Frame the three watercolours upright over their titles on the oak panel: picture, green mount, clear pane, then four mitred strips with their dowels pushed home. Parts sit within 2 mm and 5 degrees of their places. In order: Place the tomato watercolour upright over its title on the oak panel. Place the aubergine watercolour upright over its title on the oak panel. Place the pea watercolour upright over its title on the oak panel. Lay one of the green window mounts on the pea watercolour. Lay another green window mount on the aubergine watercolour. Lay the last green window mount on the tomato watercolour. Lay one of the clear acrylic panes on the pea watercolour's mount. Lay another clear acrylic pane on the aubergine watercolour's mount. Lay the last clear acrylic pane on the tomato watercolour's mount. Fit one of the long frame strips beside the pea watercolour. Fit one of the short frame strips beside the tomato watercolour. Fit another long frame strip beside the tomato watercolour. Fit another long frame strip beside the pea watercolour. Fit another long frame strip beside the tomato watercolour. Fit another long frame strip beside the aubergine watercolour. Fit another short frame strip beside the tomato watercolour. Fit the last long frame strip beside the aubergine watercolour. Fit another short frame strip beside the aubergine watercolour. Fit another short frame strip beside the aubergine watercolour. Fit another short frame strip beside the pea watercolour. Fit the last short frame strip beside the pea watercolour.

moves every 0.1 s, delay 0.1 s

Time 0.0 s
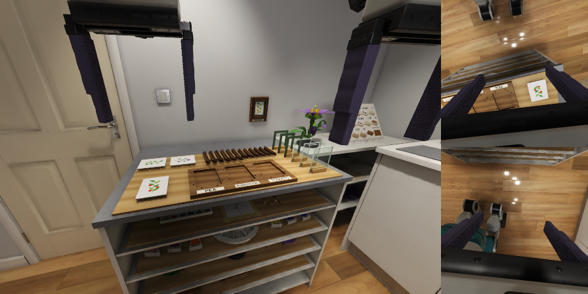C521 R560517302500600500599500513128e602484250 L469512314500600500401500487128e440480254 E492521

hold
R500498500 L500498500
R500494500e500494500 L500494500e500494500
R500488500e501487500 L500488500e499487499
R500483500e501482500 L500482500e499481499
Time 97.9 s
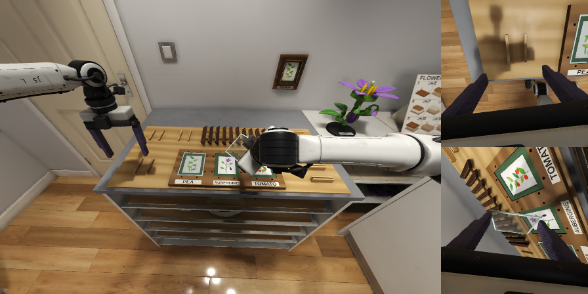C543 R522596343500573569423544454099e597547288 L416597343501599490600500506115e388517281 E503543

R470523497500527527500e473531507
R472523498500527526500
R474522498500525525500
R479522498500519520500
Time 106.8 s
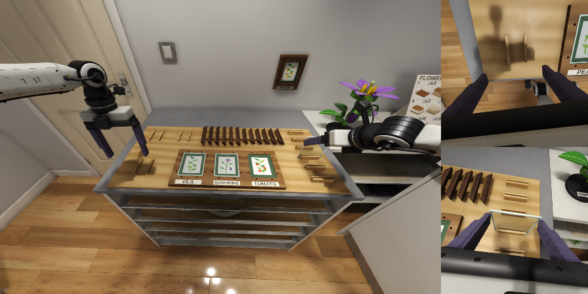C543 R599597360503572569600500496099e631529250 L416597343501599490600500506115e387517281 E503543

R494480501500501501500
R486477501500502502500
R471480501500504504500e493488512
R458484501501506506500e489486519
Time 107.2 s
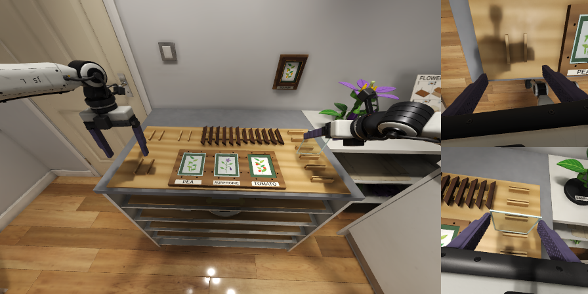C543 R592588361503572569600503493099e630525252 L416597343501599490600500506115e387517281 E503543

R451488501501507507500
R450492501500508509500
R456495499500512513500
R465497497500517518500
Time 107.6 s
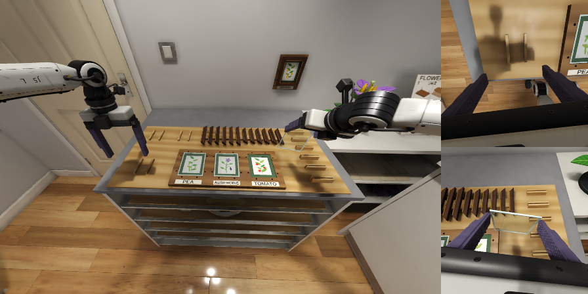C543 R572584361503572569596517478099e623521263 L416597343501599490600500506115e388517281 E503543

R476500493500521522500
R485502491501525525500
R489503491501527527500
R489503491500528528500
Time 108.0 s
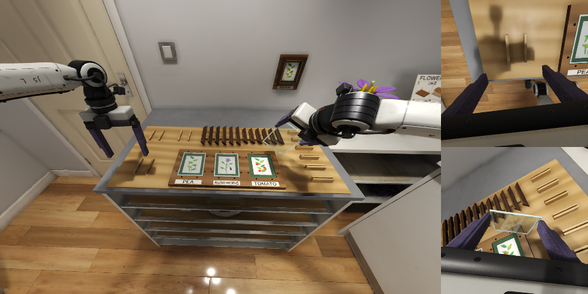C543 R563584357502572569570549447099e622524266 L416597343501599490600500506115e387517281 E503543

R488503491500528528500e499506503
R488504491500528527500e498505504
R489504490500527527500
R489503491500528527500
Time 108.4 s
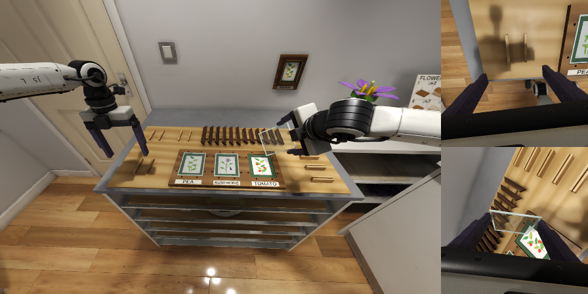C543 R558586353501572569517568429099e621528267 L416597343501599490600500506115e388517281 E503543

R489505491500528528500
R488507490500528527500
R489511490500528527500
R488516490500528527500
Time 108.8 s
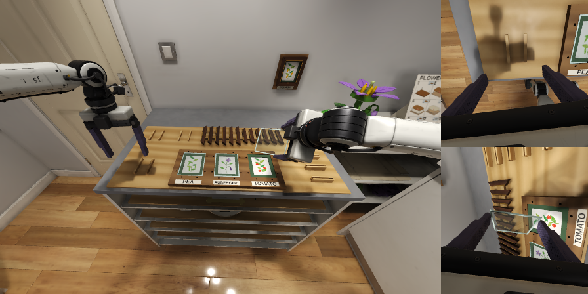C543 R553589349500573569458563434099e620534269 L416597343501599490600500506115e387517281 E503543

R487520490499528528500e496516506
R487522490499528528500
R488523490499528527500
R488522490500528527500
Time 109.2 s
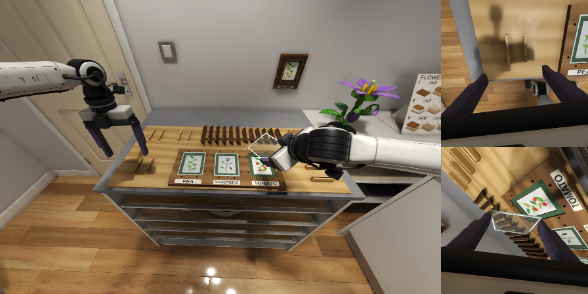C543 R548598345499573568414535462099e618542272 L416596343501599490600500506115e387517281 E503543

R488522490500527526500
R489522491499525524500
R491522493499520519500
R495521495500514513500
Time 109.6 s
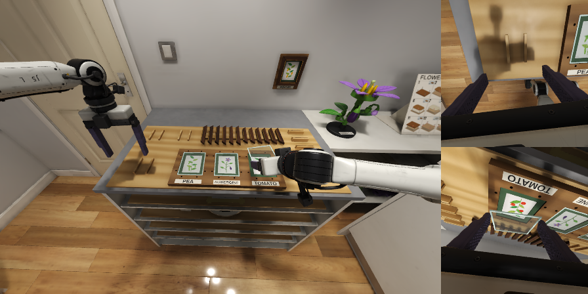C543 R543608341498573568400501497099e615553273 L416596343501599490600500506115e387517281 E503543

R497516497500507507500
R499510499e499502499
R500505500
hold
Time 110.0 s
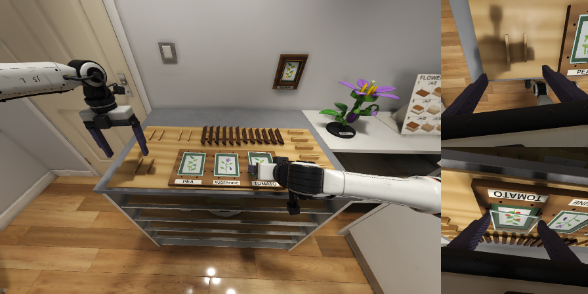C543 R542614340498573568400495503099e615556272 L416597343501599490600500506115e388517281 E503543

hold
hold
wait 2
R500502500
R500504499500501501500
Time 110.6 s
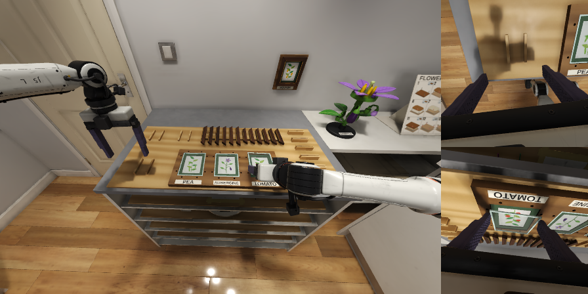C543 R542614340498573568400495503099e615556272 L416597343501599490600500506115e387517281 E503543

R500505499
R500503500500500500500
R501502500
hold
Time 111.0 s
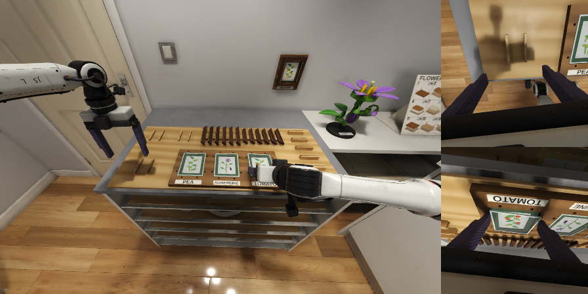C543 R542615340498573568400494504099e615557272 L416597343501599490600500506115e387517281 E503543

R501500501
R501500501
R501500501500500499500
R500501501501500497500
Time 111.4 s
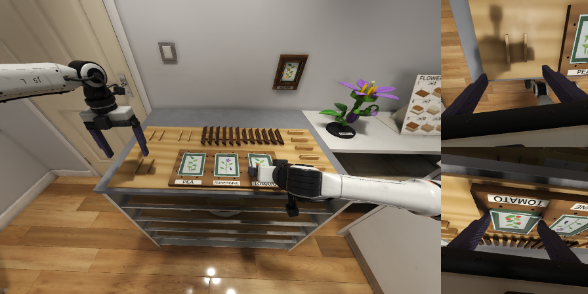C543 R543616340498573568400495503099e615557272 L416597343501599490600500506115e387517281 E503543

R500502501501500496500
R500502500500500497500
hold
hold
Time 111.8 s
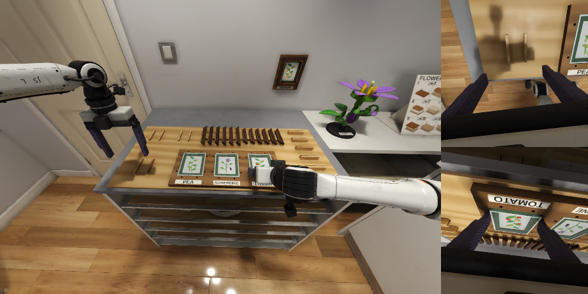C543 R542616340501573568400499503099e613558273 L416597343501599490600500506115e387517281 E503543

R500500500500500500511
hold
hold
hold
hold
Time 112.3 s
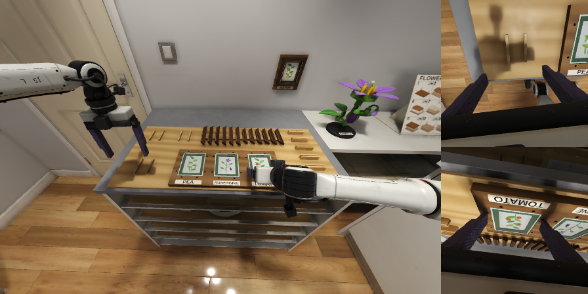C543 R543616340502573568400499503110e613558273 L416597343501599490600500506115e387517281 E503543

hold
R500496500 L507501501500500500460
R500490500 L516502502501501500460
R503483502498500500500 L530503504501501500460
R508480504495500500460 L541504506501501500500
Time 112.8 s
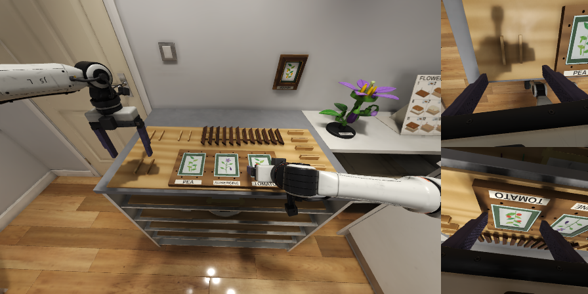C543 R543612341501574568400499503110e614556274 L423598344501600491600500505100e390517283 E503543

R518485508489500500460 L547506507502502500460
R528491513483501500460 L550506507502502500460
R535496516477501501460 L551506508502502500460
R540500518474500501460 L551506508502502500460e533499518
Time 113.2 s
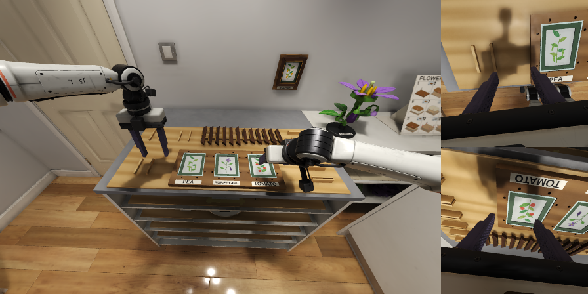C543 R554607346502588548400500504070e616548273 L445600347500600493600500502047e402517292 E503543

R541502518474500501460 L549506507502502499477e533499516
R538501516475501501460 L547505507
R533502513478501501471 L548505507502501499500
R528504511482500500500 L549506507502502500500
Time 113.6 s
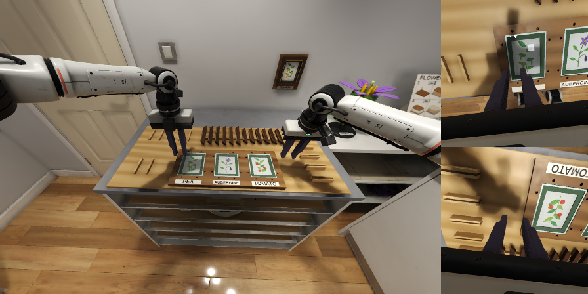C543 R571608353500599512400499505030e609543280 L467602350500600495600500500024e418518298 E503543

R519506507488500500500 L551506508502502500500
R510505504494500499500 L551506508502502500500
R505503502 L550505507502502500500
L550505507502502500500
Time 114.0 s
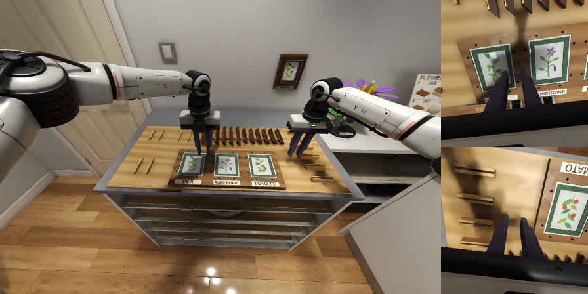C543 R576609355500600499400500505024e603543285 L489605353500600497600500497024e437522303 E503543

R501501500501501500500 L544507506502502500500
L536509506
L523508504502501499500
L511507502
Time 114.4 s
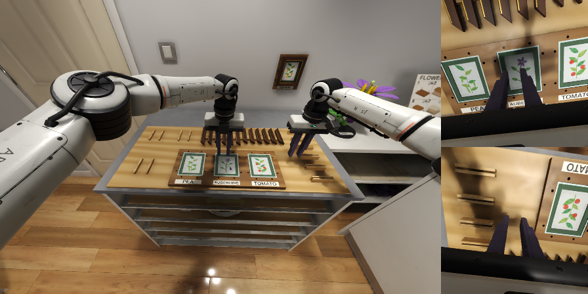C543 R576610355500600500400500506024e603543285 L505608355500600499600500495024e454528302 E503543

L503504501
hold
hold
hold
hold
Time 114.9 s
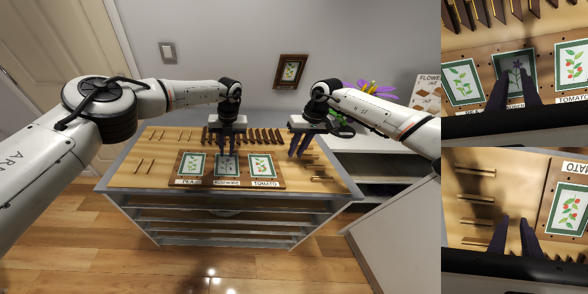C543 R576610355500600500400500506024e603543285 L506609355500600500600500495024e454529302 E503543

B506500501
B519500502
L500501502 B535500502
B547500503
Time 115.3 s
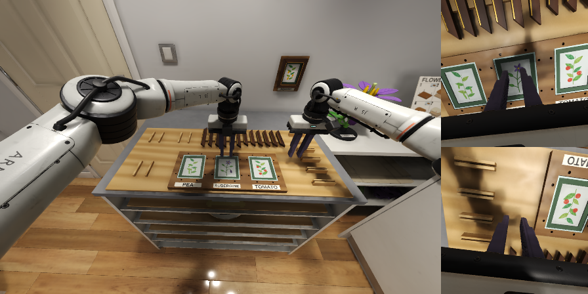C543 R576609355500600501400500506024e603543285 L506609356500600501600500495024e454529303 E503543

B554500504
B555500505
B552500504
B544500503
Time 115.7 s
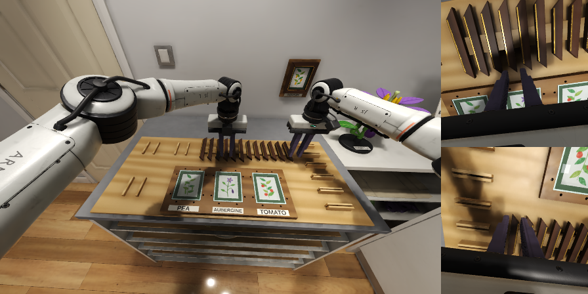C543 R576610355500600500400500506024e603543285 L506609355500600500600500495024e454529302 E503543

B532501503
B517501502
hold
hold
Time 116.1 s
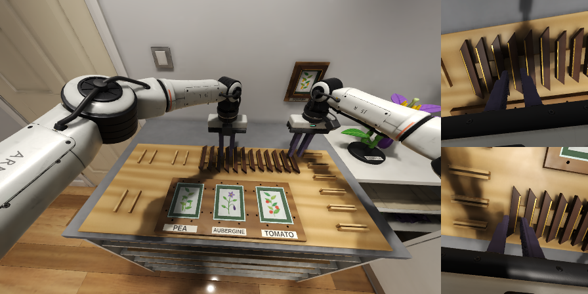C543 R576610355500600500400500506024e603543285 L506610355500600500600500495024e455529302 E503543

hold
hold
hold
hold
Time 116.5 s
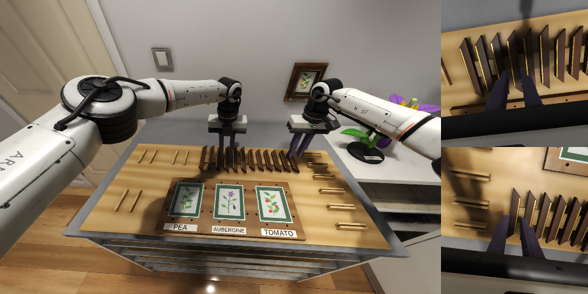C543 R576610355500600500400500506024e603543285 L506609355500600500600500495024e454529302 E503543

hold
R500504499 L501505500
R501509498 L501510500
R502514498 L501514499
R501516498 L501514500
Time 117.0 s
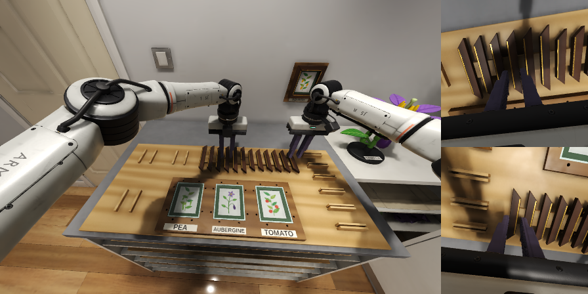C543 R577612355500600500400500506024e604545284 L506612355500600500600500495024e455531302 E503543

R500514499 L501513500
R500510500 L500511500
R500507500 L500507500
R500505500 L500505500
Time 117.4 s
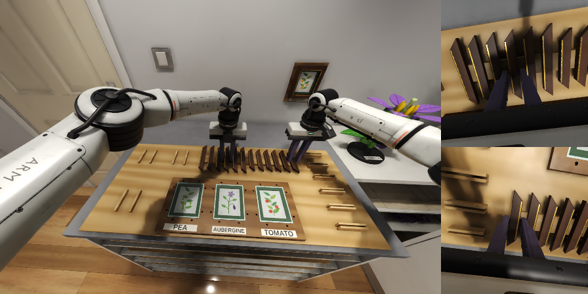C543 R577618354500600500400500506024e604547284 L507618355500600500600500495024e456534302 E503543

hold
hold
R500500500500500500484 L500500500500500500484
hold
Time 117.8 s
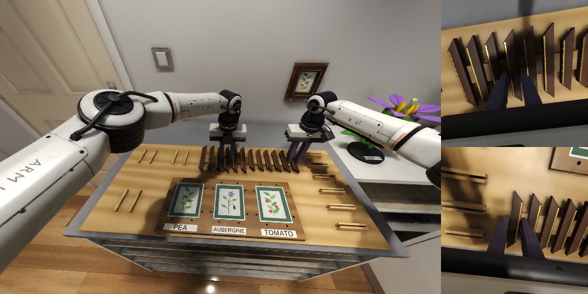C543 R577619354500600500400500506024e604547284 L507618355500600500600500495024e456534302 E503543

hold
hold
hold
hold
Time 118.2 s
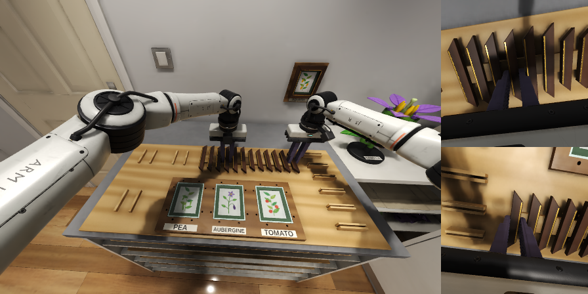C543 R577619354500600500400500506019e604547284 L507619355500600500600500495019e456534302 E503543

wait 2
R500494500 L500494500
R499488499500499500500 L499488499
R497482497500496500500 L497482495
R493479494500491500500 L494479489
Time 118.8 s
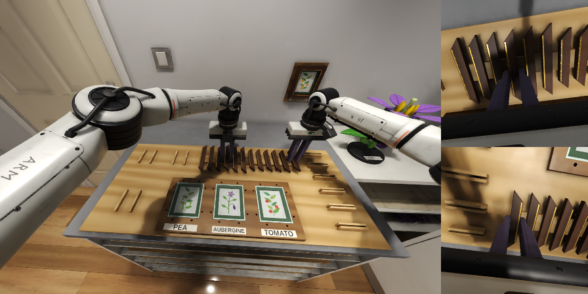C543 R576614354500600500400500503019e604545284 L506614354500600500600500495019e453531302 E503543

R486483488500481500500 L489483477
R480491481499472500500 L483490464
R476496478499466500500 L479496456
R474498476500463500500 L477498452
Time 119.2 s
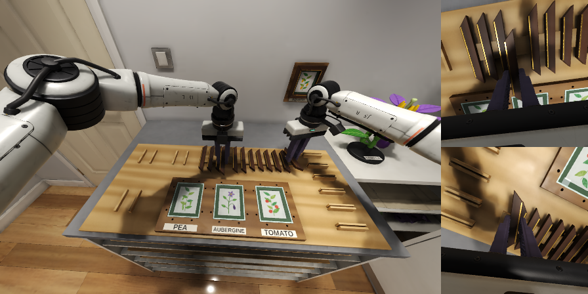C543 R568609347500600500407500464019e607543282 L499609340501600501600500495019e437520302 E503543

R474500475500463500500 L477499451
R473500475499463500500 L477500451e470481490
R473500476499462500500 L478501453
R473500476499462501500 L479502457
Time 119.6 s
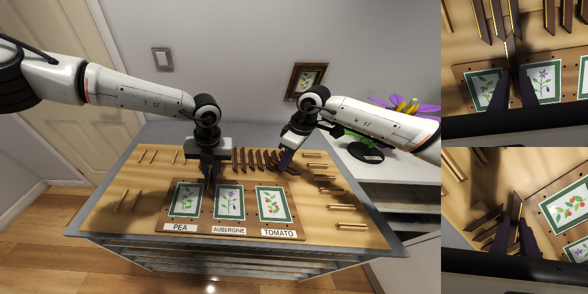C543 R556609336501600501442501419019e608544281 L489608319501600501600499495019e423511298 E503543

R474500477499464501500 L484507467
R475502478499467500500 L490511478
R481507484500475500500 L495511489
R488510490500483500500 L498508497
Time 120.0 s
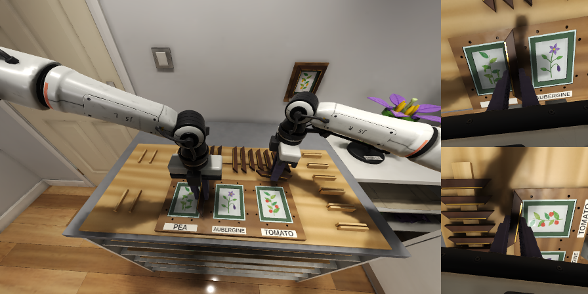C543 R546610327500600500487501401019e607545282 L484612309500600500600500495019e418511296 E503543

R495510495499491501500 L500504500
R499508498
R500505500
hold
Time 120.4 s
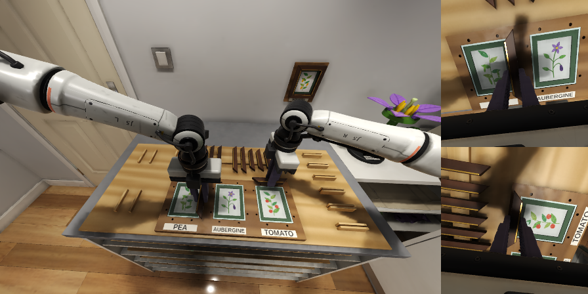C543 R544613325500600500495499400019e606546282 L484613309500600500600500495019e418511297 E503543

hold
hold
R500500498501500499500 L501503499
R500501497 L501506499
R500504498 L500505499500500501500
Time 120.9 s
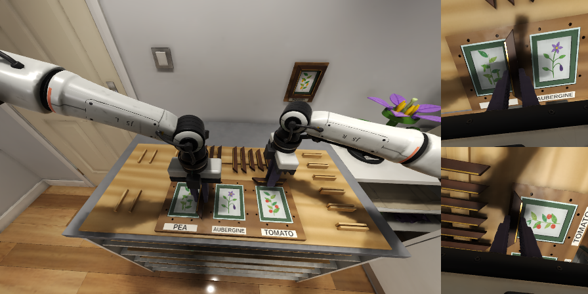C543 R544614325500600500495500400019e606546282 L485614308500600500600500495019e419512297 E503543

R500505499 L500503500
R500504500 L500503500
R500503500 L499503500
R499502500 L500502501
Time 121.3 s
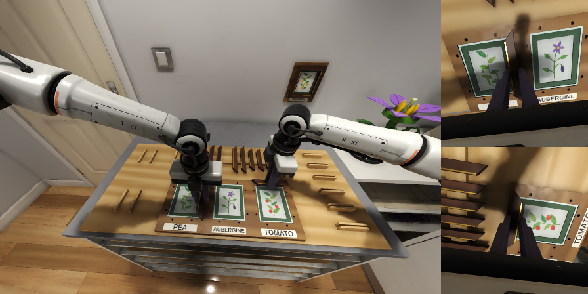C543 R544615324500600500495500400019e606547282 L484615308499600500600501495019e420512297 E503543

R499501501
R500502501 L501501500
R501503501 L501502499
R500505501 L500504500
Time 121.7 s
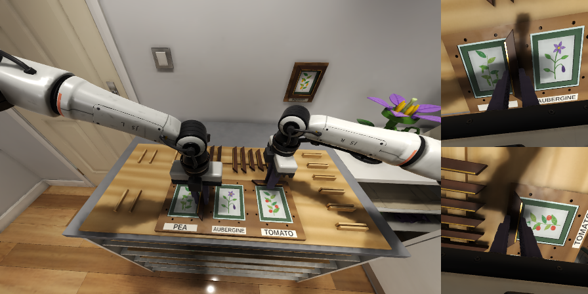C543 R544616325500600500495500400019e606547282 L485616308499600500600501495019e420513298 E503543

R500507500500501500500 L500506500
R500504500
hold
hold
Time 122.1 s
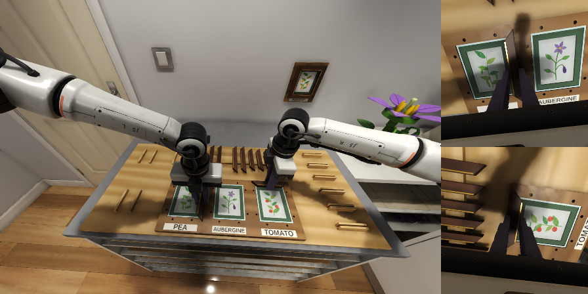C543 R544618325500600500494500400019e606548282 L484617308499600500600501495019e420513298 E503543

R500501500500500500510
R500501500500500500506
hold
hold
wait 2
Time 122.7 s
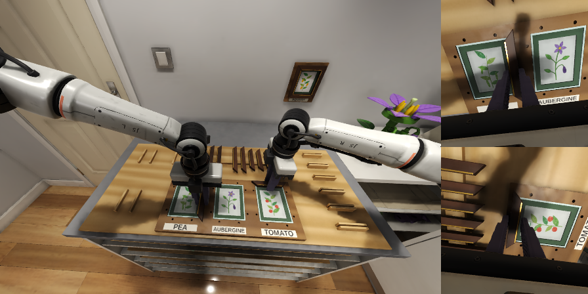C543 R544618324500600500494500400025e607548282 L485617308499600500600501495019e420513298 E503543

R500497500
R500493500
R499486502500501500500
R498479504500504500500
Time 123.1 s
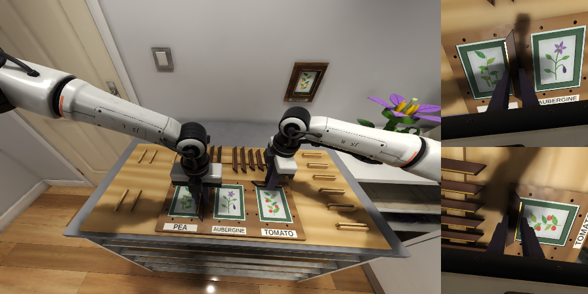C543 R544615325500600501493501400025e606547282 L484617308499600500600501495019e420513298 E503543

R495479508500511500500e494487506
R491485514500519500500
R488492520500527500500
R486497524500533500500
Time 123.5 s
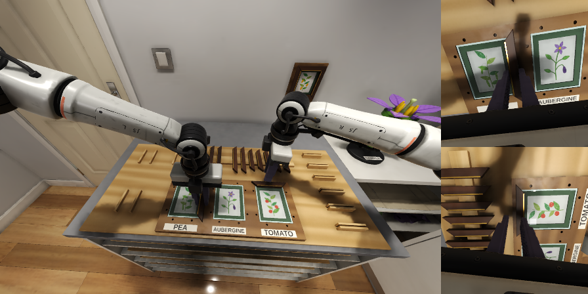C543 R541608330500600500466500406025e601544286 L484618308499600500600501495019e420514298 E503543

R484498526500536500500
R484499527500536500500
R484500527501536500500
R484500526501536500500
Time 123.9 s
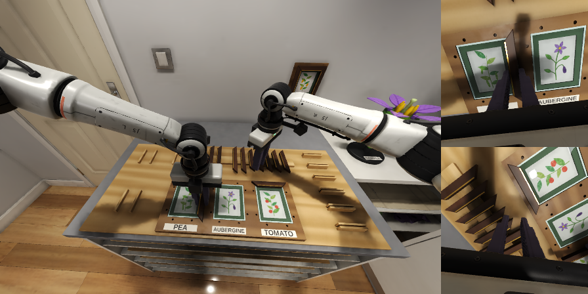C543 R534608342500600500422500438025e590544292 L484618308499600500600501495019e420514298 E503543

R484499526501536500500
R484499527501536500500
R485501525501533500500
R488504520501527500500
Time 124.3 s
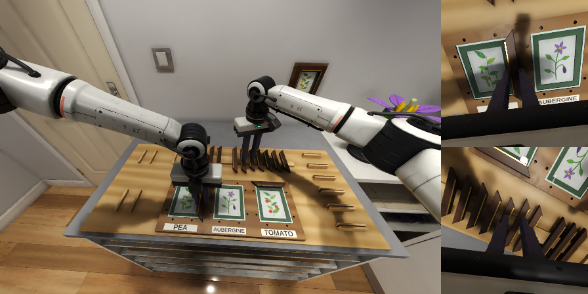C543 R527607353500600500401500487025e576543297 L485618308499600500600501495019e420514298 E503543

R492505514501519500500
R496506508501510500500
R499505503
R500502501500501500500
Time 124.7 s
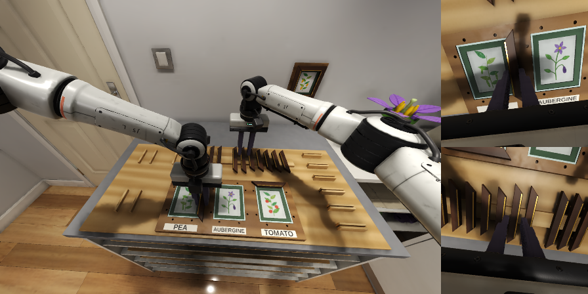C543 R524610357500600500400500505025e570544298 L485618308499600500600501495019e420514298 E503543

hold
hold
hold
R500505500
R500510500
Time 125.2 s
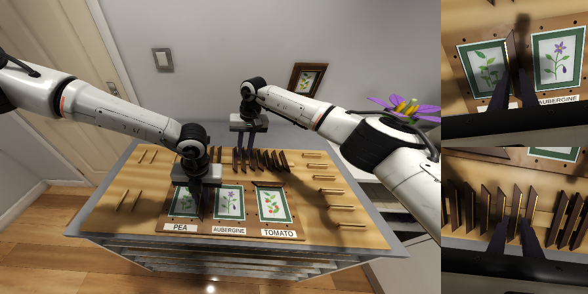C543 R524610357500600500400500506025e570544298 L484618308499600500600501495019e420514298 E503543

R500514500500499500500
R499515500
R499514500
R500511500
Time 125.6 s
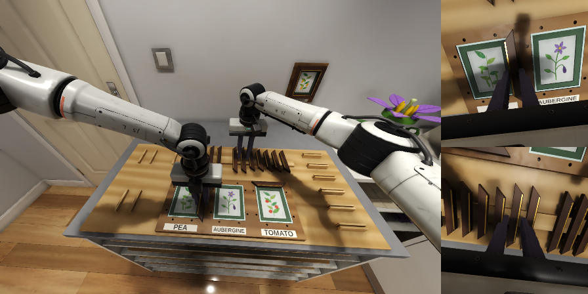C543 R524616357500600500400500505025e569547297 L484618308499600500600501495019e420514298 E503543

R500507501
R500505501
hold
hold
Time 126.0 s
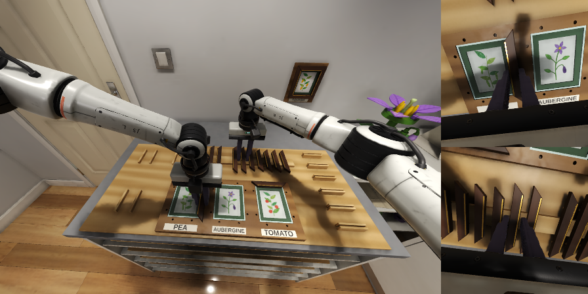C543 R524619357500600500400500505025e569548297 L485618308499600500600501495019e420514298 E503543

R500500500500500501483
hold
R501500500500500500500
R500500500
